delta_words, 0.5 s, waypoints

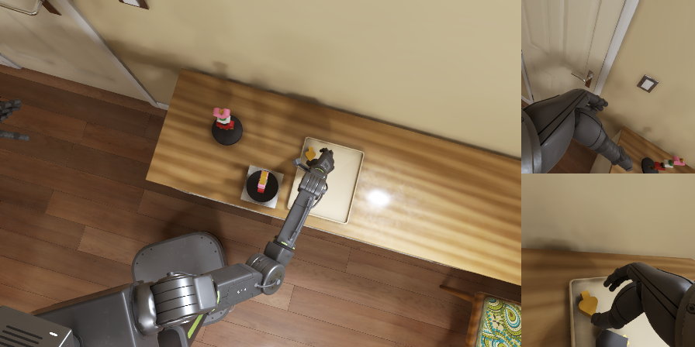R 202 1296 218, -19 94 28, 83 0 56, 47, tips 13 10 104, 20 69 105, 5 69 105, -8 34 56, -17 33 50. L -552 867 233, 81 53 24, 40 -20 -89, 81, tips 13 10 103, 18 -89 104, 3 -89 105, -11 -90 102, -24 -88 86. Base. Camera 1357, 1 99 12, 100 -1 0

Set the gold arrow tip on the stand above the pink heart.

R left 6 down 25 away 9 close 1t500501500i500500500m500499500r500499500l500500500 L right 0 B500500500
